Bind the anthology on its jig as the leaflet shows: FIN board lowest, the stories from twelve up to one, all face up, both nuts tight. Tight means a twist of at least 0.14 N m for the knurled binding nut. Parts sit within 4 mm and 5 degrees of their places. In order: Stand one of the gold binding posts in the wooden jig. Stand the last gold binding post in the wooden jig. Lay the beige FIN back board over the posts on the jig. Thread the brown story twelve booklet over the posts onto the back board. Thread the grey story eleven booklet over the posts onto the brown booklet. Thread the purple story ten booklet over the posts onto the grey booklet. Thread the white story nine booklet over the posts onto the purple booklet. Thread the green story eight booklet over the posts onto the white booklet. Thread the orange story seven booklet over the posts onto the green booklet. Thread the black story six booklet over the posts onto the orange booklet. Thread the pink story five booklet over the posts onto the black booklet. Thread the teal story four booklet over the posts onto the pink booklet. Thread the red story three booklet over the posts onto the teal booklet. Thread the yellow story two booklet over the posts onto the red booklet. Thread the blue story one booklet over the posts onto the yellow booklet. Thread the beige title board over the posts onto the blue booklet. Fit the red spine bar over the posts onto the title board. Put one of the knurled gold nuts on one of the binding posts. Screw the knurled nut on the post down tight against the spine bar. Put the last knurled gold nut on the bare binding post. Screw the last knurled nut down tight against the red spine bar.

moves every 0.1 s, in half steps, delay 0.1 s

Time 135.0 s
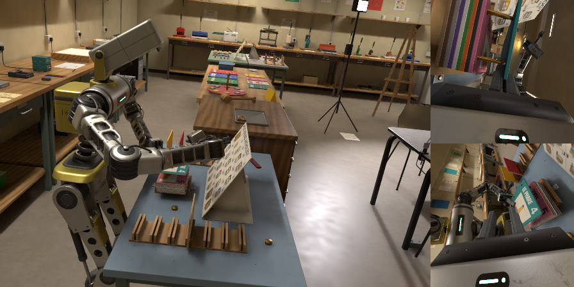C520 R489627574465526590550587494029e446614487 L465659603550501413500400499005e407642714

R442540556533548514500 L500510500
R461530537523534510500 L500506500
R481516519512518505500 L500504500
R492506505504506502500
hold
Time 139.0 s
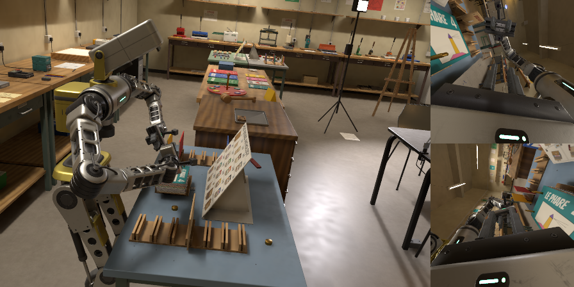C520 R476636587501499600538592501029e426624480 L453641606504494400450413503023e429616724

L485474563512554425500
L504494581531544432500
L533522603558530442500
L555542620578516448500
L566550633586508450500
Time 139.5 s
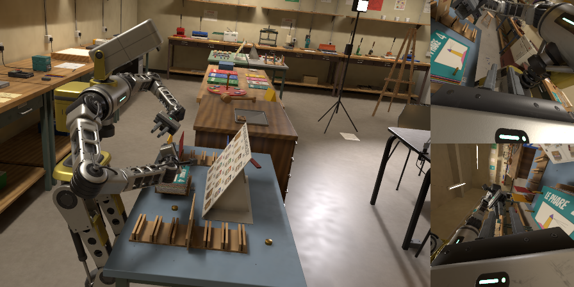C520 R476636587501499600538592501029e426624480 L452638627465529411413455520023e426601728

L572550640588506450500
L574546642588506450500
L569536629582506454500
L553524596561506466500
L534514559538504479500
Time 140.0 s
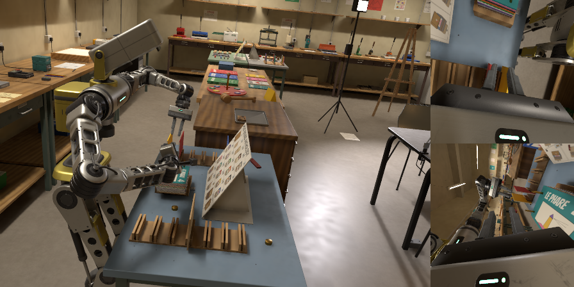C520 R476636587501499600538592501029e426624480 L471650664491593466400491502023e421596729

L516506523517502489500
hold
L498500498
hold
hold
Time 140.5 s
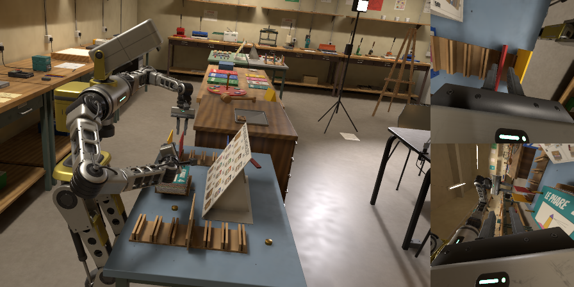C520 R476636587501499600538592501029e426624480 L475652672500598482400500503023e421596729

hold
L500510500
L500522500
L500538500
L500548500
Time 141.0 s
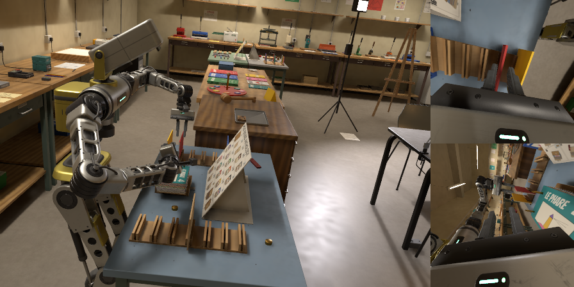C520 R476636587501499600538592501029e426624480 L475656672500598482400500503023e421597729

L500542500
L500526500
L500512500
hold
hold
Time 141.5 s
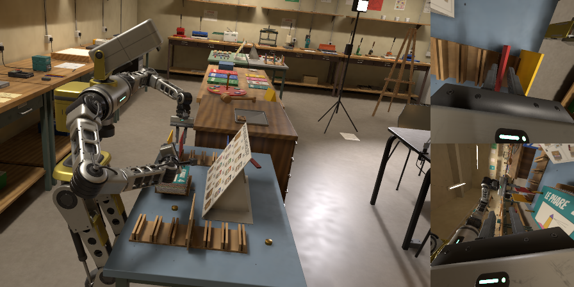C520 R476636587501499600538592501029e426624480 L475664672499598482400500503023e422598729

hold
L500500500502500500477
hold
hold
hold
L500488500
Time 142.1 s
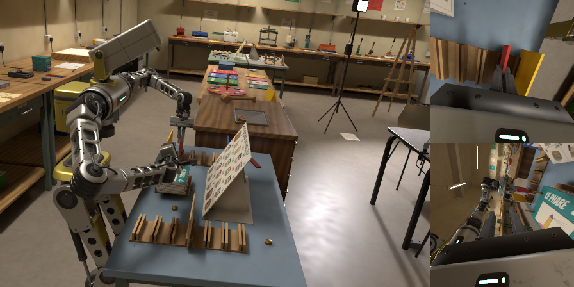C520 R476636587501499600538592501029e426624480 L475664672499599483400500503004e422598729

L500466500
L500432500
L500396498
L501388482497498512500
Re500500500 L505404452490492531500e580490480
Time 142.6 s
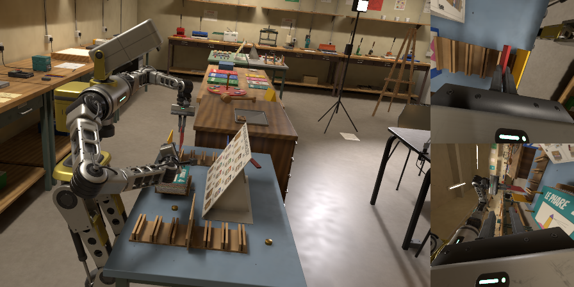C520 R476636587501499600538592501029e426624480 L475646671499598482400499503005e421596729

L512428417484486555500e621494459
L516448385479482575500e645500436
L520470367474478584500e634514424
L522486361470472584500
R499498510 L522500365466470578500
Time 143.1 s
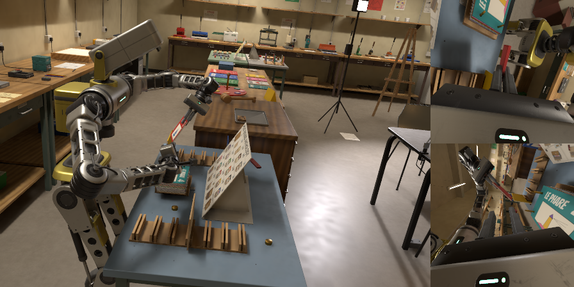C520 R476637587501499600538593501029e426624480 L479630643447575460420440493004e452596716

R500498528 L521512373465468572500
R500500550 L519516401472472556500
R501500568 L512512443484482533500
R501498566 L506506474491490515500
R500498550
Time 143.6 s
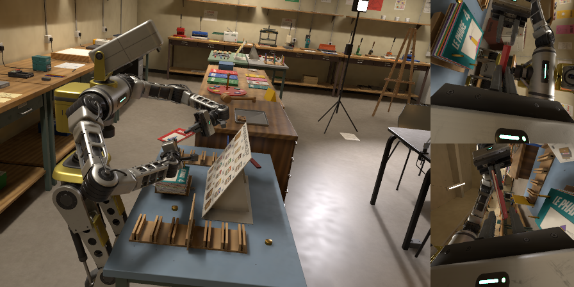C520 R476636599501498600538592501029e433628484 L484632618431530434461408499004e466609700

R500500528
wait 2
R500500500
hold
R500500500500500500470
hold
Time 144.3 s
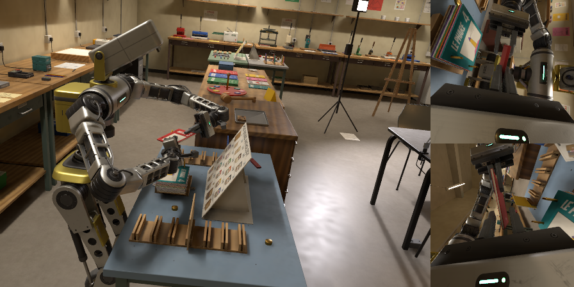C520 R476636604501499600538593501029e437630488 L484633617432529433462408499004e466611700

hold
hold
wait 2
L500500500500500500526
hold
hold
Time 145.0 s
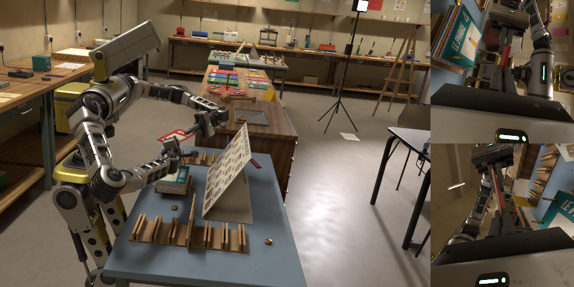C520 R476636604501499600538592501004e437630488 L484633617432529433462408499019e466610700

hold
L507498509500502500500
L520492526502502498500
R498502494502506502500 L516496553507508488500
R495508482503514508500 L496510582514520471500
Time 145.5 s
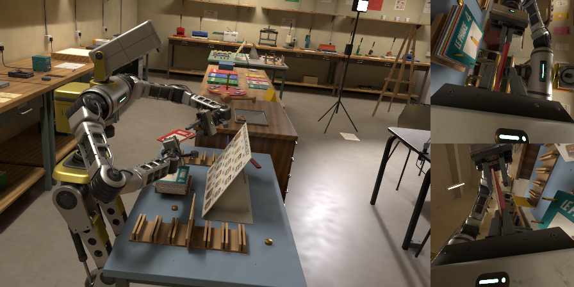C520 R476636604502499600538593501004e437630488 L487632621431531434460408499031e466610700

R488516467505524516500 L473522590521528461500
R485522455506532523500e422500468 L460530581521528459500
R484526447508538525500e408500471 L453534571521528461500
R484530447508538525500e403506479 L453532567521526459500
R484530451508534523500e405512489 L457530565517520457500
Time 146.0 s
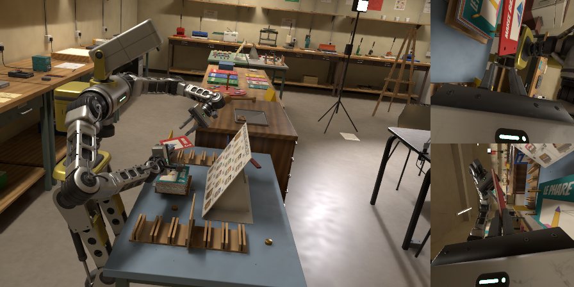C520 R473642592530497595520598497004e420631481 L478639643436565460430429497031e458602710

R485528455507532521500e408512497 L461530561513514457500
R485530457507532521500e407510505 L463530562513512455500
R488534467505524514500e427512511 L461532567514510447500
R493538479503516508500e453516513 L458536577511510437500
R497536490502508504500e475516512 L461532571508508438500
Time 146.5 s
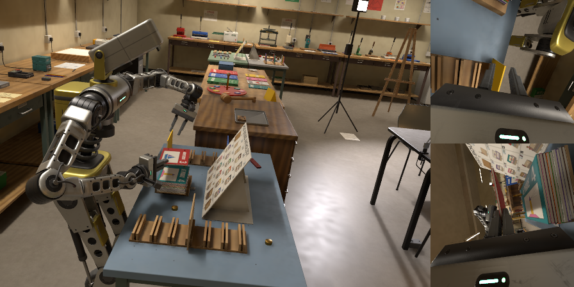C520 R469651581555500584502600499004e396633481 L467648662471593477405470500031e436598724

R498526496e489510509 L468522554507506454500
R500516498e498506504 L482514533506504472500
R502508500e500504502 L493506514503502488500
Re500502500
L500500500
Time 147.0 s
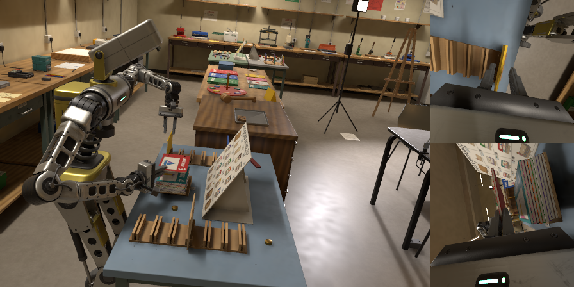C520 R469656580557500582500600500004e392635482 L461652672500598482400501504031e407594730

hold
hold
R498504502502502500500 L500514500
R498508502 L500530500
R498510500 L500546500
R500512500 L500552500
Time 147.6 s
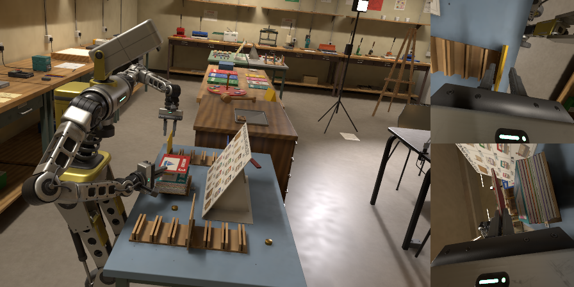C520 R468657580558499582500600500004e392636483 L461657672499598482400500504031e408594730

R500516500 L500536500
R500516500 L500516500
R500510500 L500504500
R500506500
R500504500
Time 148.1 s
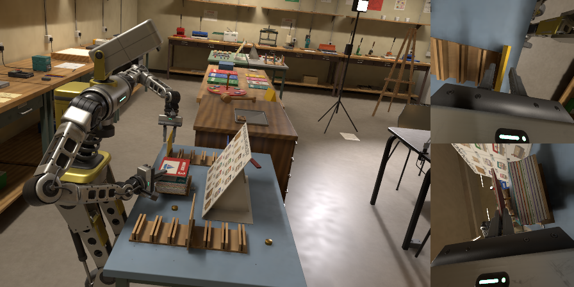C520 R469661580558500582500600500004e392638484 L461664672499598482400500503031e410595730

hold
hold
L500500500500500500470
hold
hold
hold
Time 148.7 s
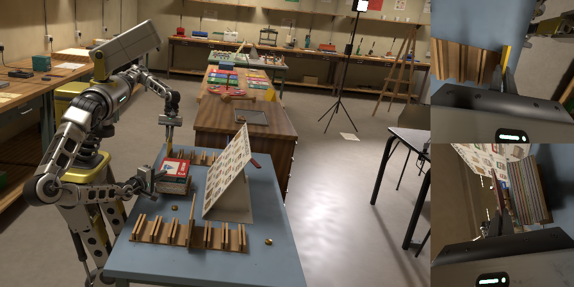C520 R469661580558500582500600500004e392638484 L461664672499598482400500503004e409595730

R500500500498500500500 L500496500
R500500500496500500500 L500476500
R500500502492500499500 L500448500
R500502502486500501500 L500410500
R500502502484500501500 L500386500
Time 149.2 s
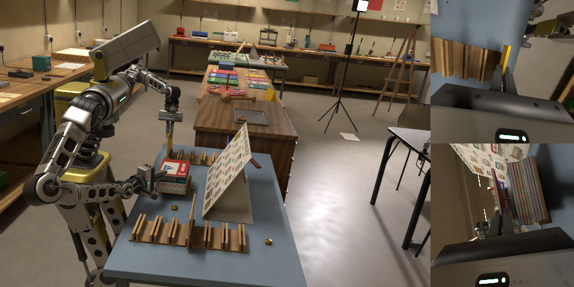C520 R469661581558504582500600495004e392637484 L461655672499598482400500503004e408594730

R500502500488500501500 L500400500
R500502500494500500500 L500432500
R500500500498500500500 L500466500
R500500502
hold
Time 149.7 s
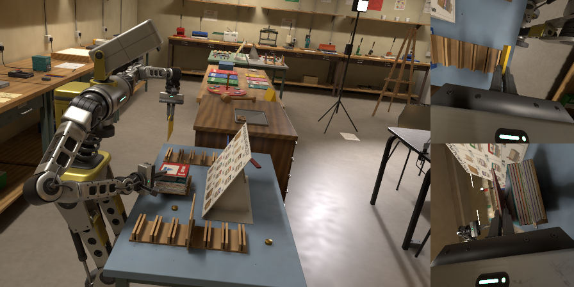C520 R468662581558511581500599487004e393636483 L461636672500598482400500503004e408594730

R500500500
R500500500500500500517
hold
hold
hold
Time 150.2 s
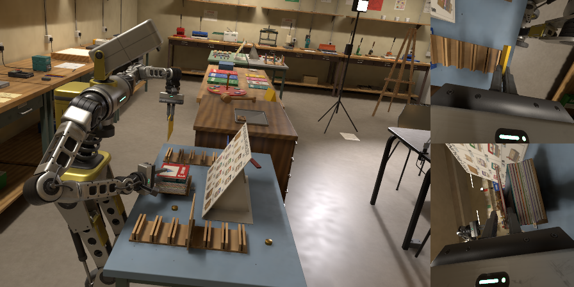C520 R468662581558511581499599487021e393636483 L461636672499598482400500503004e409594730

R500500498 L502500496500500502500
R497500490 L508500478495496512500
R494500477 L517500455490490527500
R488500467 L532500420480484549500
R485496461 L544498389473480566500e658518457
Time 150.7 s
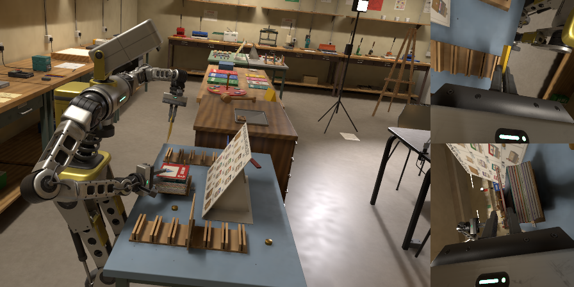C520 R467662578558511581499599487021e392634481 L463636665486596476401485499004e418594729

R490476469500496498500 L549494373470478576500e651524439
R497452484500492494500 L549492373471476574500e625530431
R508448507501484490500 L541494401476480558500
R514454525501476486500 L531494430481484541500
R516458529501474484500 L526494442484486533500
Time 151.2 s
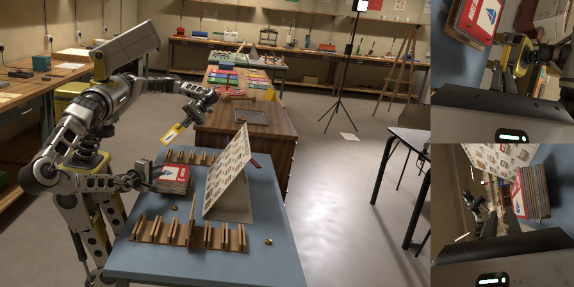C520 R467652574550508586506599488021e394622475 L476634635441562448431428493004e454602714

R516460529501472486500 L526494444486488533500
R518462531501470484500 L524494450488490531500
R521464538501468480500 L519496461490492523500
R523466544501464480500 L514496469493494520500
R523468546499464480500 L514496469493494520500
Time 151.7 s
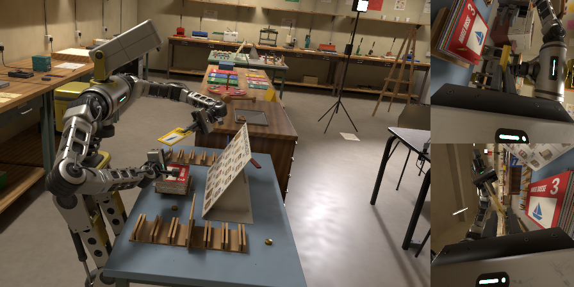C520 R472642584524500597525597494021e412622476 L482633621433537436454411497004e464608703

R519474545499468482500 L514498477493494514500
R515480545501476486500 L507498490
R508486551501486492500 L500498498500500502500
R504494556 L498498500500500502500
R502498550 L500500500
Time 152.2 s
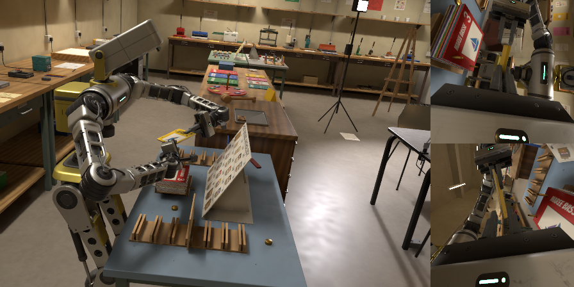C520 R476636597501498600538593501021e432627484 L484633617431529433462408499004e466611700

R501498536
R499498520
R500500506
R500500500
hold
hold
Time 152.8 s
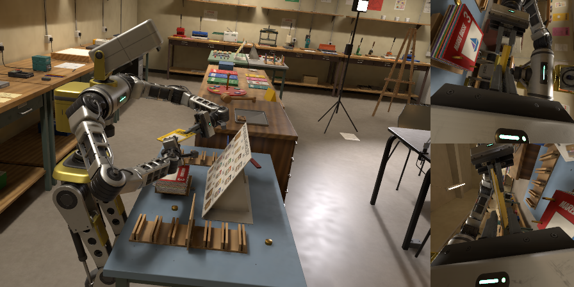C520 R476636604502499600538593501021e437629488 L484633617432529433462408499004e466611700

R500500500500500500479
hold
hold
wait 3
L500500500500500500526
hold
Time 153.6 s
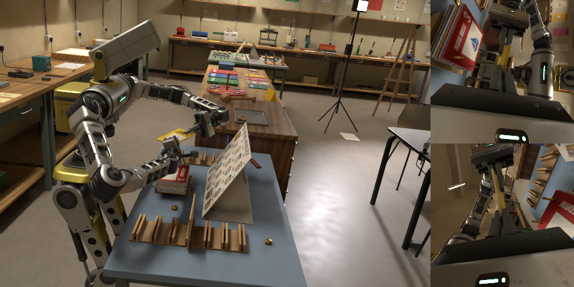C520 R476636604501498600538593501004e437629488 L484633617432529433462408499004e466611700

hold
hold
L509498509500500498500
L526492526
R498502494502504502500 L548498552507506486500
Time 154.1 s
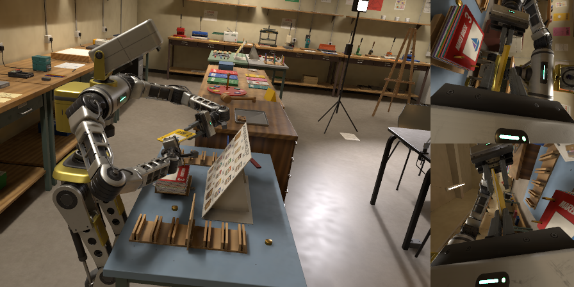C520 R476636604502499600538593501004e437629488 L486632619432529433461408499031e466611700

R495510482503512508500 L572512579515512465500
R490516467505524516500 L580524586519514453500
R485522455506534523500 L569532577520516451500
R484526447508538525500e406506471 L559536568520516451500
R484528447508538523500e403504477 L557536564522516451500
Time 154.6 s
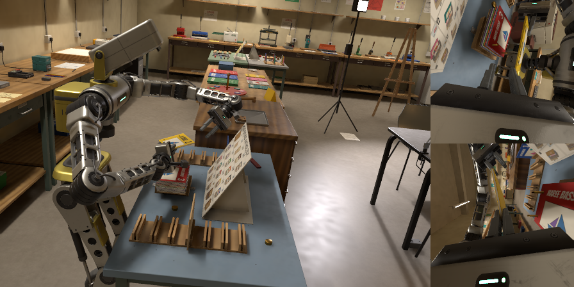C520 R474640596523497597524597498004e425631483 L504637639441560446431428494031e470604696

R484530451506536523500e407508489 L558534562521516453500
R485530455507532521500e406512497 L556532560519514453500
R485530457507530521500e407512505 L558530560517514453500
R489536465505524516500e425512511 L569536571522516445500
R494544477503516510500e451516514 L582540584527520436500
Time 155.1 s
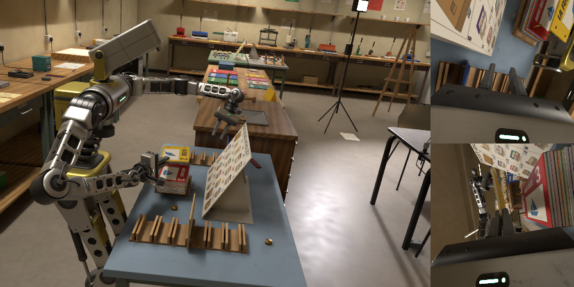C520 R469649582553500585503600499004e399633480 L520646656469589467406466495031e469598698

R497538490504508504500e475516512 L571532571522518447500
R498526498e491512507 L545520545515510465500
Re500506504 L522510522507504482500
R500504502500500500500 L508502507502502494500
hold
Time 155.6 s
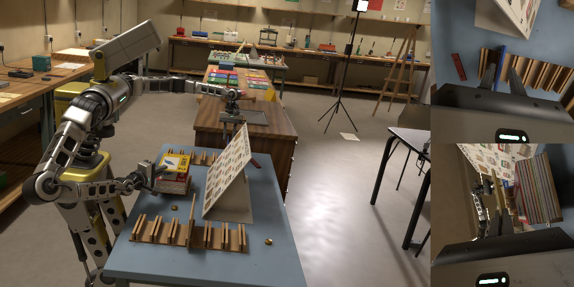C520 R469656580557500582500600500004e392636483 L533652670499598482400500503031e465598703

R500500500
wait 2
R500504500 L500514500
R500508498 L500530500
R500510498 L500546500
R500512500 L500552500
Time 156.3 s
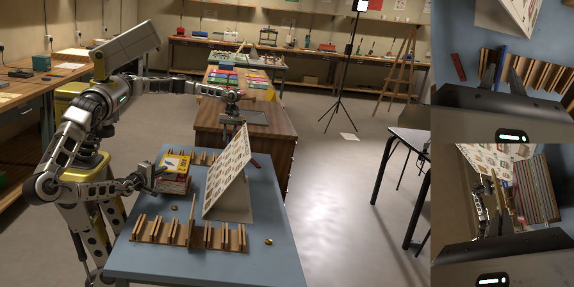C520 R469657580557500582500600500004e392636483 L533655670499598483400500504031e465599703

R500514500 L500538500
R500514500 L500518500
R498512500
R500508500
hold
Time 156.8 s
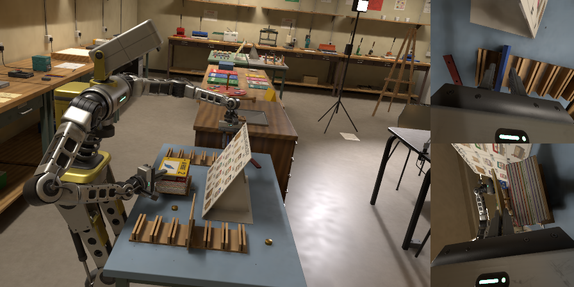C520 R469661580557500582500600500004e392637484 L533663670499598482400500504031e466602702

hold
hold
L500500500500500500470
hold
hold
hold
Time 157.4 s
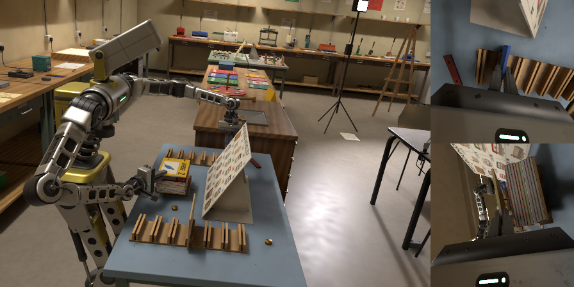C520 R469661580557500582500600500004e392637484 L533663670499598483400500504004e466602702

R500500500498500500500 L498488500
R500498500494500500500 L498464500
R500498502490500499500 L500428500
R500498502484500501500 L500392500
R500498500486500501500 L500388500
